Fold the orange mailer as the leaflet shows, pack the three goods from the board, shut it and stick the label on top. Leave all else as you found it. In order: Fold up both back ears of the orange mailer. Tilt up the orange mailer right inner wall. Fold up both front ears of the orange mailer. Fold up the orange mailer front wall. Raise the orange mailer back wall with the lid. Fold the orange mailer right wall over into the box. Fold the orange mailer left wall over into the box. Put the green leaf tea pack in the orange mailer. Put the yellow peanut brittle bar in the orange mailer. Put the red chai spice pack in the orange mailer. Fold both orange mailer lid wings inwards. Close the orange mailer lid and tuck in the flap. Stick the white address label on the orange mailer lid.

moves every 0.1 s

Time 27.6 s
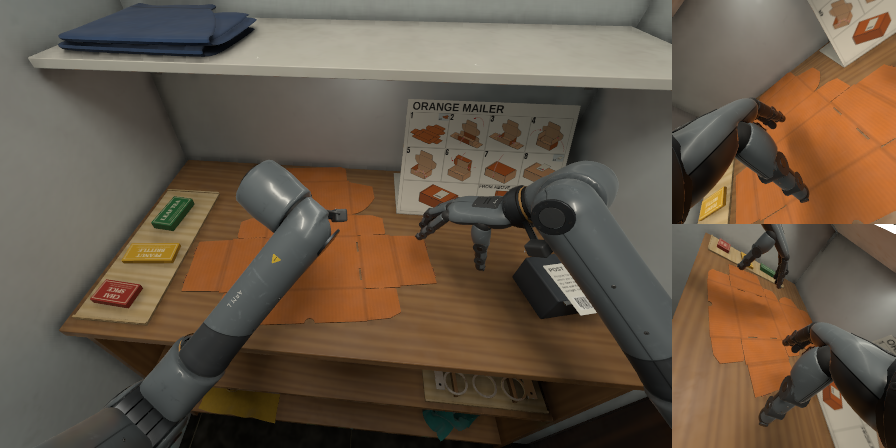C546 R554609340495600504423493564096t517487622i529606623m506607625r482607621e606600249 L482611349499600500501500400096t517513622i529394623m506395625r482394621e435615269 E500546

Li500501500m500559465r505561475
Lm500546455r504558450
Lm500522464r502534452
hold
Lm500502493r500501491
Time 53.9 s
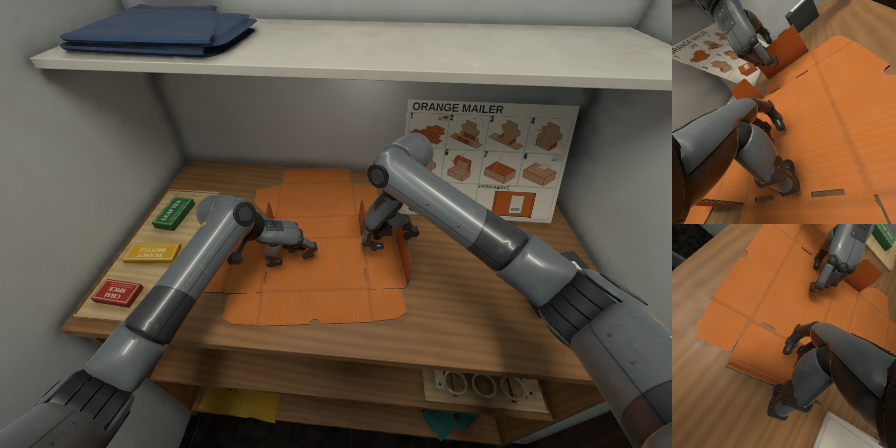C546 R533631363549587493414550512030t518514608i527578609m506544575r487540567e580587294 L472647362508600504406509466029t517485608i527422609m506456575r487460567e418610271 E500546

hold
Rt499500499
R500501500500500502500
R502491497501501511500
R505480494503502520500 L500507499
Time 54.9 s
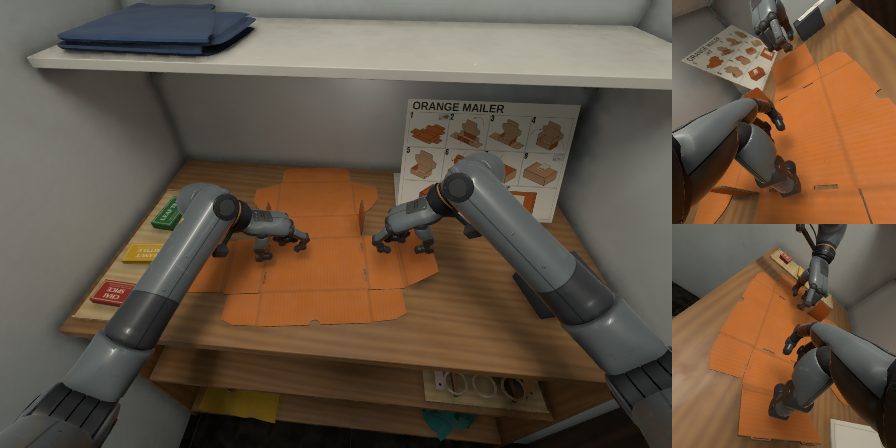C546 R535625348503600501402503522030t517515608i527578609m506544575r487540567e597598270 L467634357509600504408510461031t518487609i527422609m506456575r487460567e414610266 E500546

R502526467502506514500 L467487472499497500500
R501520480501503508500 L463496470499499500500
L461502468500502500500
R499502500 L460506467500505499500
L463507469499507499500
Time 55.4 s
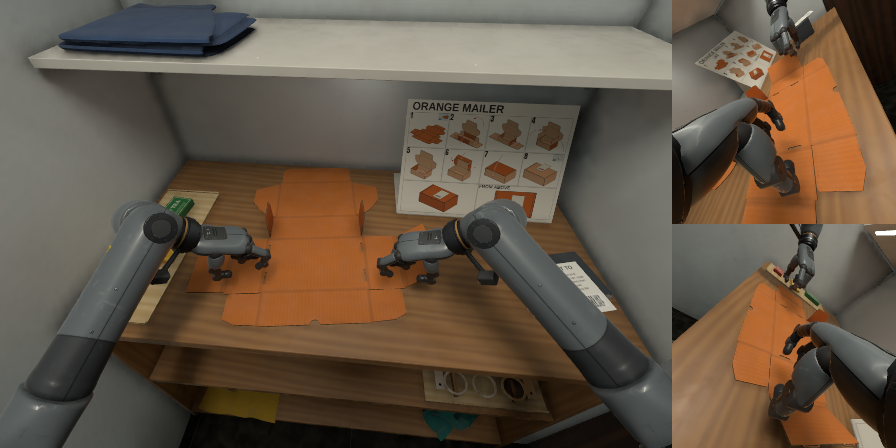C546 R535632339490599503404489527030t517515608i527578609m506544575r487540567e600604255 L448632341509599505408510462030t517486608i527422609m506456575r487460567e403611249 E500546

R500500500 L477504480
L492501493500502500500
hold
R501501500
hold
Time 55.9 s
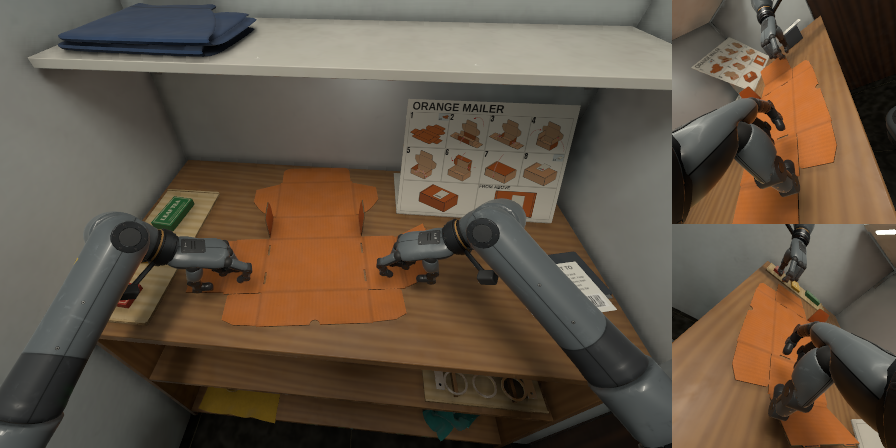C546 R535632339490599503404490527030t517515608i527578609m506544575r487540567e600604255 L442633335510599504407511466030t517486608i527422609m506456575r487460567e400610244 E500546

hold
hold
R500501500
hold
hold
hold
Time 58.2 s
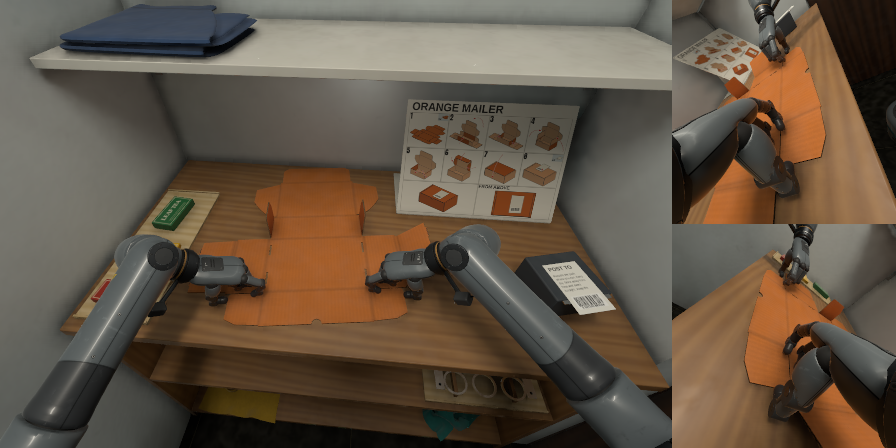C546 R530647339491600503404491528031t517513608i527578609m506544575r487540567e596608254 L445647336509600504406509466031t516487608i527422609m506456575r487460567e405613243 E500546

R497500499500500503500 L503500500500500497500
R498496499501500505500 L502495500501500495500
R497491499 L503491499t502497499
R497487499t502503499 L504487499
R495485500499500499500 L505485500499500501500
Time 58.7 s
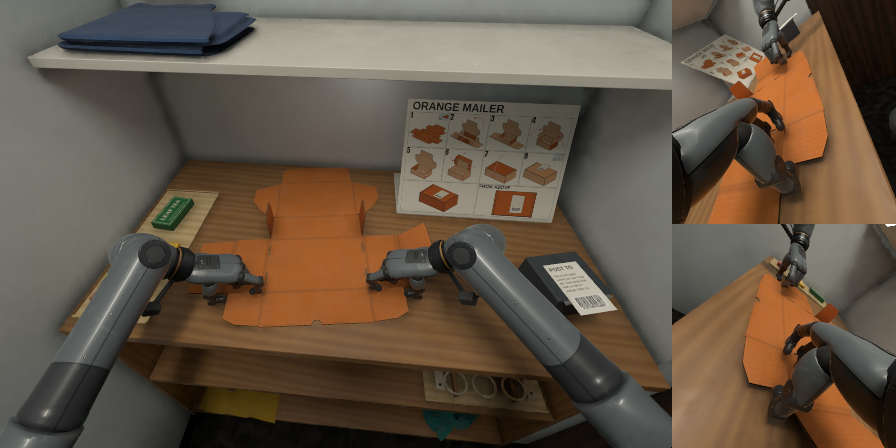C546 R530643338487599504405487527031t517513609i527578609m506544575r487540567e597608252 L446644336512599505407513466031t518487609i527422609m506456575r487460567e404613242 E500546

R493486500499500497500t502503498 L507485501499500503500t502496498
R490486500498500494500 L510486501498500505500
R489487500498500493500t501503498 L511488500497500507500t501496498
R492492500t501503498 L509492500
R496497500499500499500
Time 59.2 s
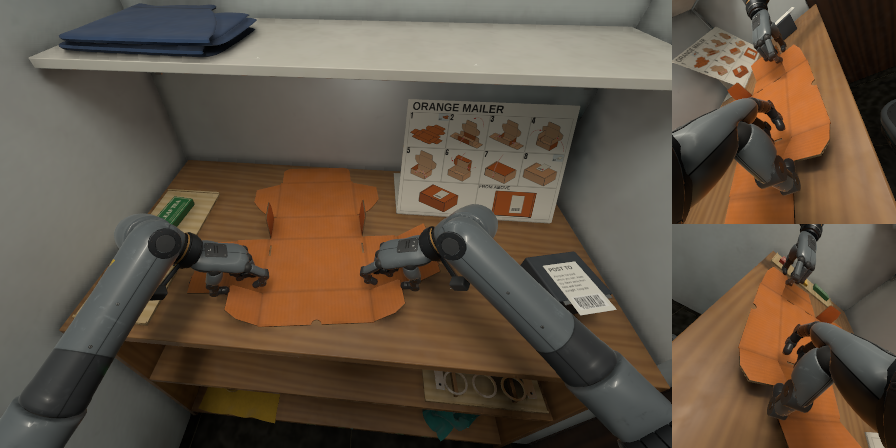C546 R527637338497600501404496528029t518515608i527578609m506544575r487540567e597606258 L448638336503600501406503466028t518484607i527422609m506456575r487460567e403611247 E500546

R497500500
Rt500501499 Lt500499499
R497500500500500500500 L503500500499500501500
R493497500499500497500 L507497501498500504500t500500499
R489494500498500493500t499500500 L511494501497500506500
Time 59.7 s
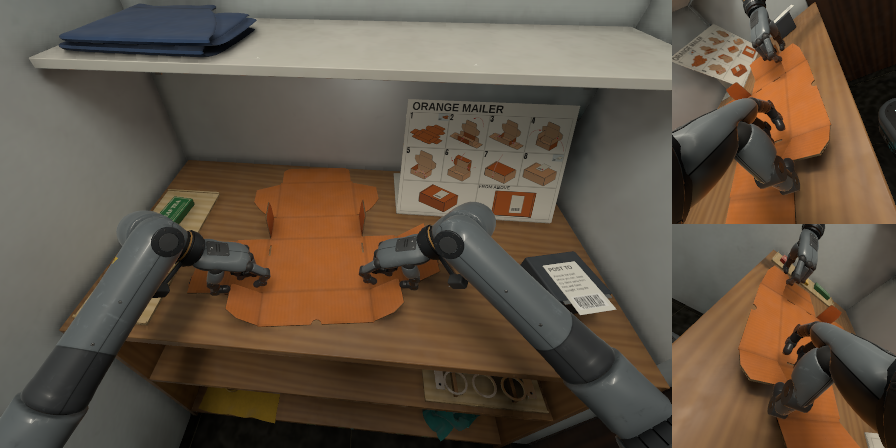C546 R527636339499600501404499528029t518516607i527578609m506544575r487540567e596605260 L449637336500600500406500466028t518484607i527422609m506456575r487460567e403611248 E500546

R487493500497500492500 L513493501497500507500
R488494500498501494500t500499500 L511494501498499506500t500501500
R499494502500505499500 L501495502500495501500
R511497503501509505500 L489497501502491495500
R522506503503511509500 L478506500504489491500
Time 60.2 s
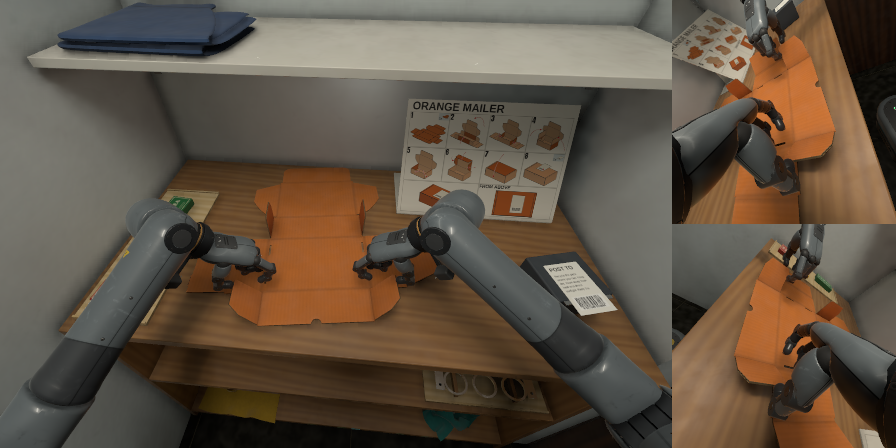C546 R526633339504600498406504534030t517515608i527578609m506544575r487540567e596604262 L450634336496600498409496460029t518485608i527422609m506456575r487460567e403610249 E500546

R526517501505510511500 L473517500505490489500
R521528500506507512500 L479528500506492489500
R510532500505505511500 L490532500506495490500e513511474
R496520500505503510500 L503520500506497491500
R486503500505501509500 L513502500505499491500
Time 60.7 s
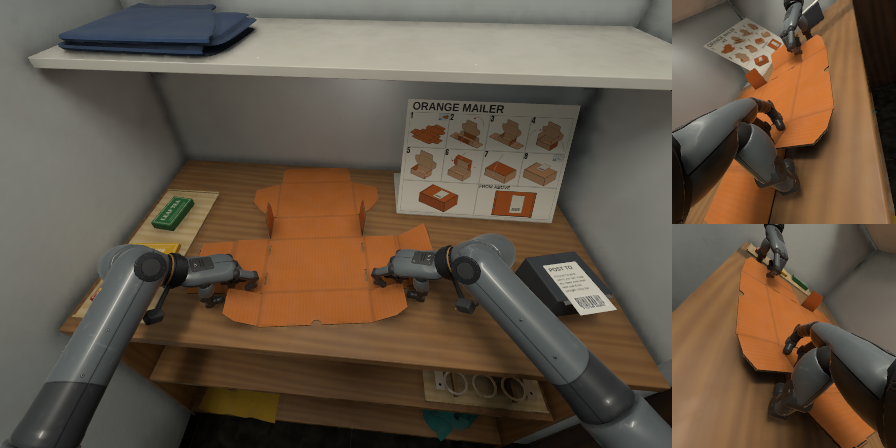C546 R532645339484598508412482545029t518515608i527578609m506544575r487540567e597609246 L444645337515598509416518449029t518485608i527422609m506456575r487460567e407615235 E500546

R486487497505499508500 L514486498505501492500
R490479496504499508500 L511479497505502492500
R491477497505499510500t500499500 L511477497506501490500
R489479498505500511500 L511479499506500489500
R486481498505502511500 L514482499506498490500t499501500
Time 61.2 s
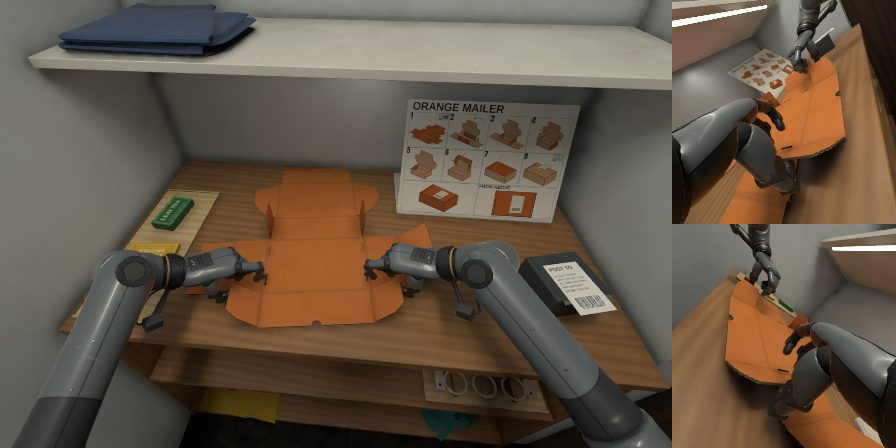C546 R525635339467593516417463541030t518515608i527578609m506544575r487540567e595611242 L451636336532593518420537453029t518485608i527422609m506456575r487460567e410617232 E500546

R483484499505504509500 L517484500505496492500
R480489499503505506500 L520489500503495494500
R478493499501507503500t499500500 L522492501502493497500t500501500
R477497501500509500500 L522497503500491500500
R476501501499511498500 L523501503499489501500
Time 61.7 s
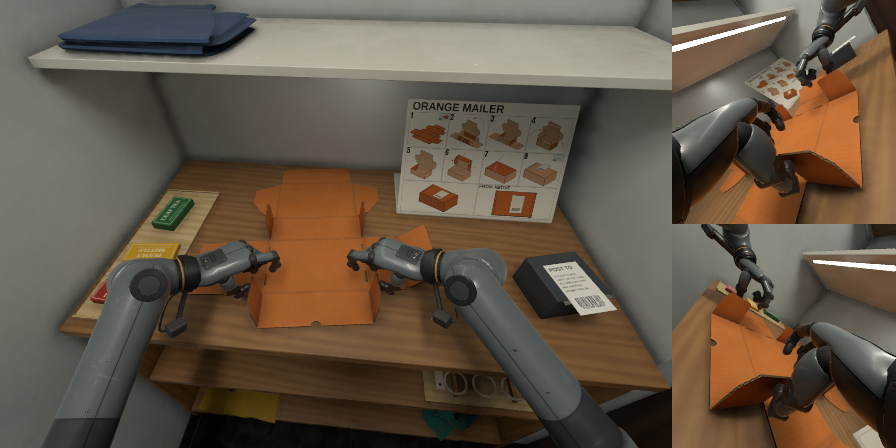C546 R514630339461589524425454548030t517514608i527578609m506544575r487540567e589616238 L462630337537589527429546447030t517486608i527422609m506456575r487460567e417620228 E500546

R477506502498513496500e466516493 L522506503497486503500t501500500e525508493
R480510502496515494500t501500500 L519510503495485505500e529508495
R486510502495513494500 L514509503495487506500
R491510501495511495500 L509509503495490505500
R494509501496509496500 L506509502495491504500e507502502
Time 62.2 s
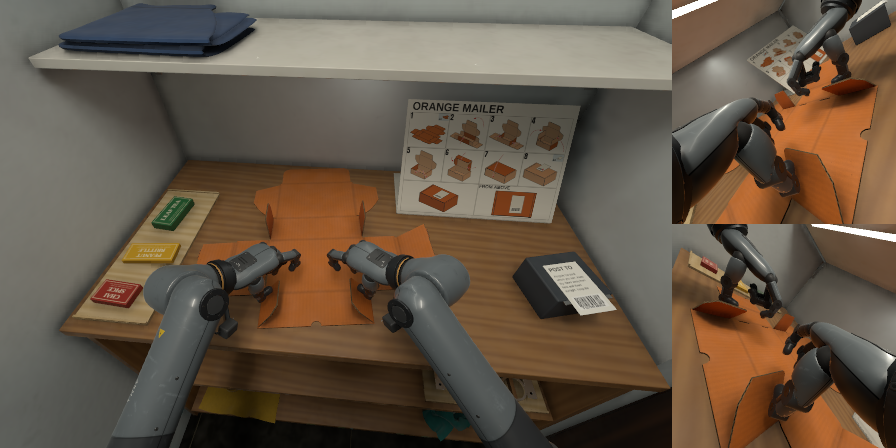C546 R506634340475593525435464567030t517514608i527578609m506544575r487540567e573622236 L470634339524593527440536429030t517486608i527422609m506456575r487460567e429623226 E500546

R494510501496508495500t501501500 L506510502495491504500t501499500e501501503
R494513502495509495500e487502505 L505513503494491505500e505501504
R494516503493511495500e493500508 L505516503493490505500e507501505
R497516503494510495500e496500508 L504516503494490504500e505501504
R499513502496508496500e497500505 L502514502496492503500e502501502
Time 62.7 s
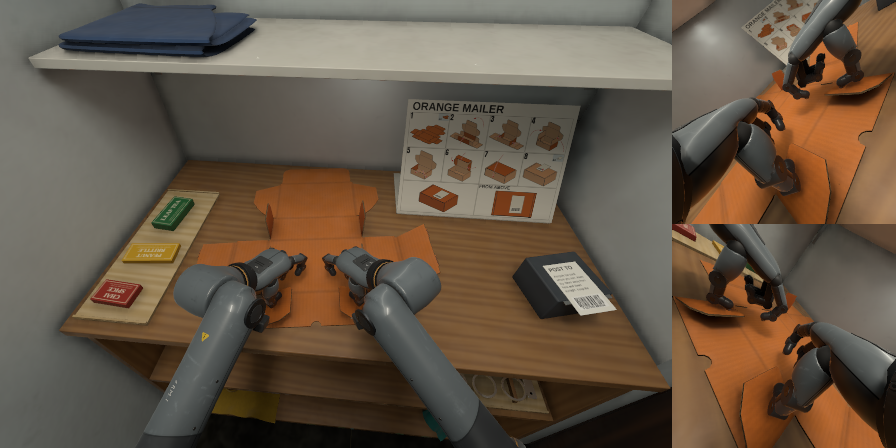C546 R503641341487597519446477581029t518515608i527578609m506544575r487540567e567623238 L472641340512597520451523416029t518485608i527422609m506456575r487460567e431624228 E500546

R499508500t500499500 L500508501t499500500
R500503500 Lt499501500
R500501500500500500500 L499500499500500500500
L500500500
R500499500t499499500 L500500500
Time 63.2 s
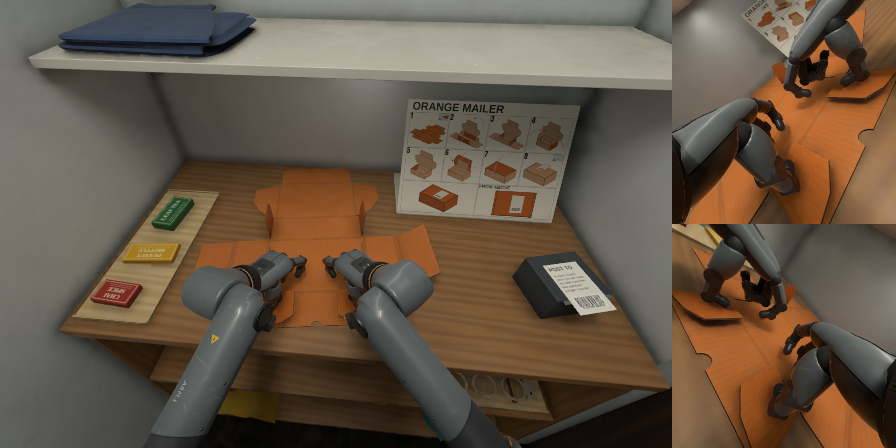C546 R503643341489598518448479583030t518515608i527578609m506544575r487540567e566623239 L472643340510598518454521414030t517485608i527422609m506456575r487460567e431624229 E500546

R502485499501494501500 L499485499501505500500
R505465499502487502500 L496465498502513499500
R510455500501483501500 L490455499502519499500
R513458502499481499500 L485459499499521501500
R511466506496484497500 L482467498498522504500
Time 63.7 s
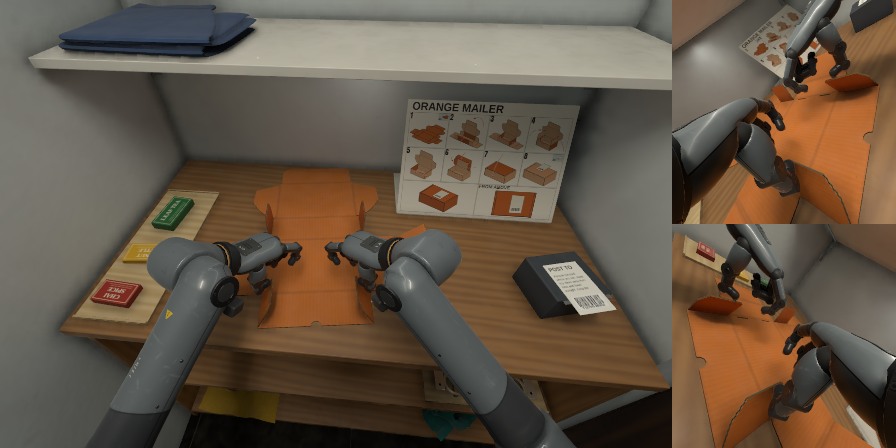C546 R507627341485598516431478569030t517514608i527578609m506544575r487540567e576620248 L468627339514598517435522427030t517486608i527422609m506456575r487460567e419620238 E500546

R507474510494489496500 L480475497498523507500
R495482514493499496500 L481481494500524509500e476485524
R481490518493509496500 L484488490502524510500
R469495521494517497500 L487493486505523510500
R461497522495522498500 L490495483507523509500
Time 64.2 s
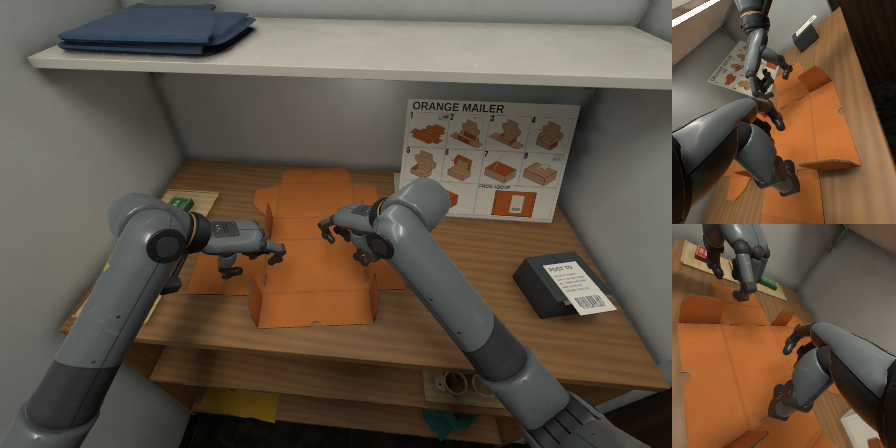C546 R502619348491600504433491574030t517514608i527578609m506544575r487540567e571614266 L459618335504599516408510461030t517486608i527422609m506456575r487460567e406613247 E500546

R457498522495525498500e464489530 L492497481507523509500
R456499521496526498500e474480536 L493497482508523509500
R470499515498518499500e486482528 L495498488505516507500
R488499507500508500500e495492512 L498500495502507503500
R499500502
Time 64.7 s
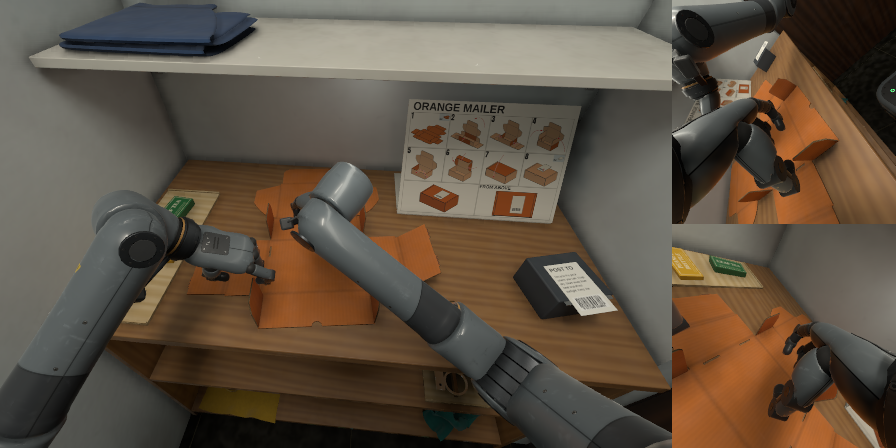C546 R485618357494600500462498593030t517514608i527578609m506544575r487540567e560608280 L456617328498597526400500493030t517486608i527422609m506456575r487460567e400609245 E500546

hold
R500500500500500500500
L500500500
Li500499501
Lt500502505i500495507m500500506r500500502
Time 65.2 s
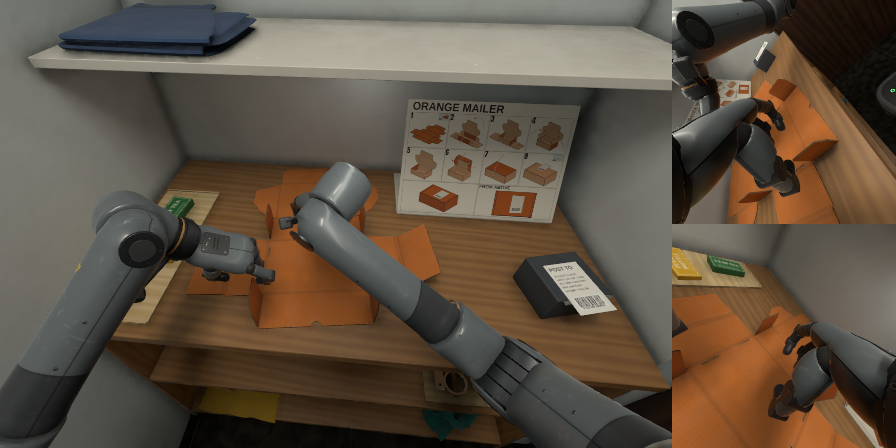C546 R485618357494600500463498593030t517514608i527578609m506544575r487540567e559608280 L456617328498597526400500493030t517486608i527422609m506456575r487460567e400609245 E500546

R501500499 Lt500510512i501486514m500492527r501502516
Lt500520514i502477513m500465545r499482544
Lt500524509i502479507m500441541r497451552
Lt500517503m500445523r495435537
Lm500470506r496454513
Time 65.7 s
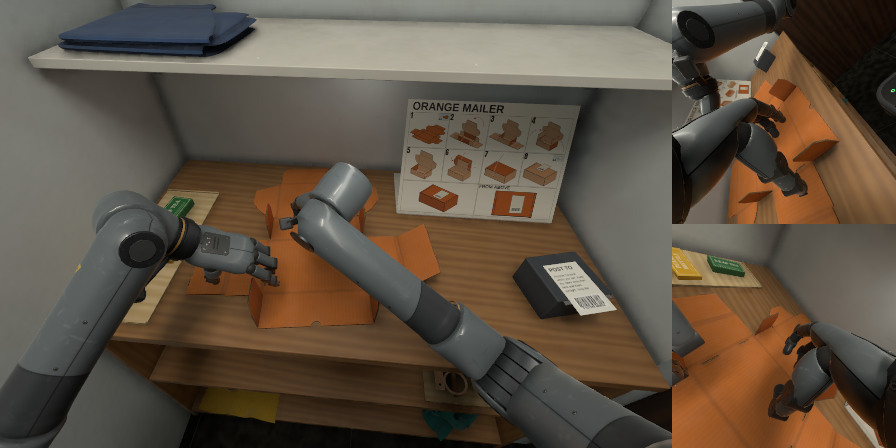C546 R485618357494600500463498593030t517514608i527578609m506544575r487540567e559608280 L456617328498597526400500493093t517510623i529395624m506406625r485420622e400609245 E500546

Lt500503499i500498500m500487499r498479500
Li500499500r499489498
Ri500500501
Rt500499504i500504506m500500505r500500501 Lm500499500
Rt500491512i501513514m500503522r500498515
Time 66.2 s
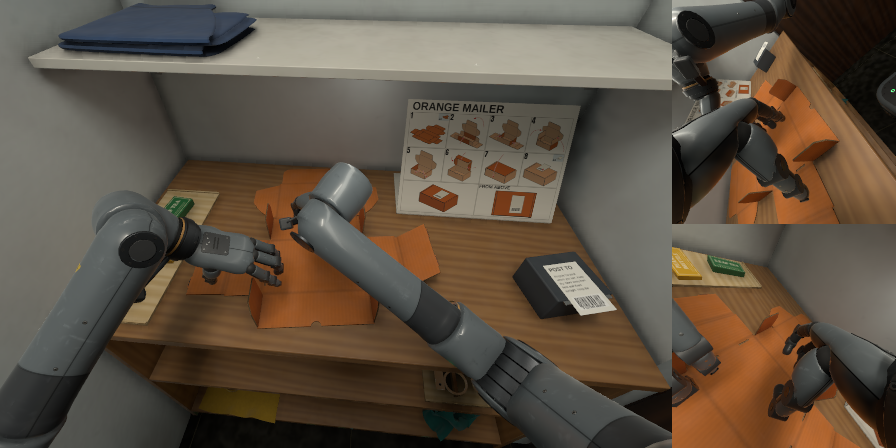C546 R485618357494600500463498593031t517514609i527579611m506544576r487540567e559608280 L456617328498597526400500493096t517513622i529394623m506393624r482393621e400609245 E500546

Rt500481515i502523514m500525543r500511539
Rt500477510i502520508m500557543r497549552
Rt500481502i501511502m500559527r495566539
Ri500504500r495556516
Ri500503499m500516500r498524500
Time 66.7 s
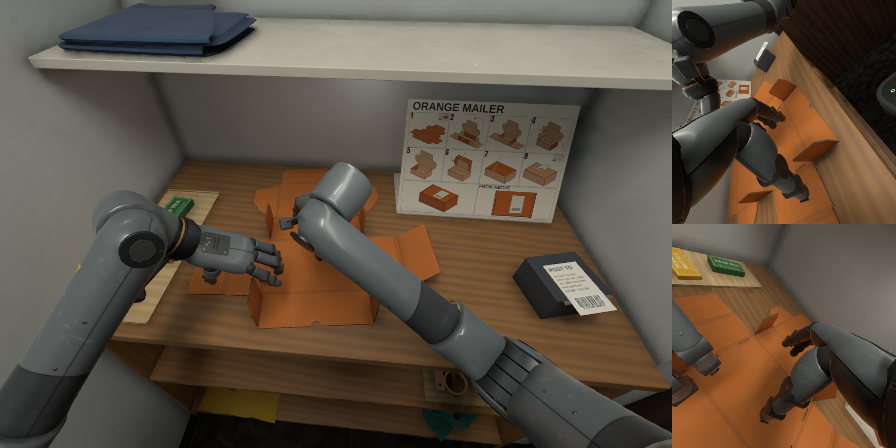C546 R485618357494600500463498593096t517489622i529604624m506602625r483598623e559608280 L456617328498597526400500493096t517513622i529394623m506393625r482393621e400609245 E500546

Rr499509498
R500501500t500509502i500498501m500497500r500501499 Lt500491502i500502501m500502500r500502500
R500511500t500512502i499494500m500491500r500495499 L500503499t500485502i499507501m500508500r501508500
R500523499i499490500m500489500r501489500 L501506499t500482502i499511501m500512500r501512500
R500530498t500507501i499490500m500488500r501489500 L501508498t500486500i499512500m500512500r501511500
